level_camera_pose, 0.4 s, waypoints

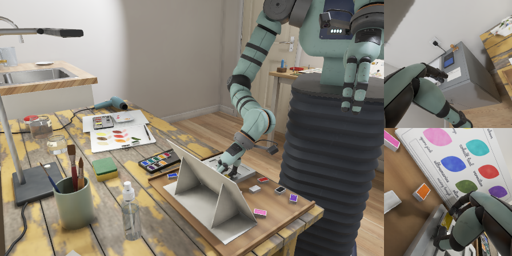R 94 436 667, -18 98 10, -81 -9 -58, 15, tips 14 20 91, 14 58 92, 5 38 53. L 266 119 426, 0 100 0, 48 0 88, 81, tips 13 10 103, 18 -89 104, 3 -89 105. Base. Camera 1209, 0 37 93, 100 1 0
R523609417482598510419491442015t500500500i500500500m500500500 L567530356500600500548500588081t500500500i500500500m500500500 B500500500

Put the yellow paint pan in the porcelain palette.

R524610417494600503418496442000t500505499i501493498
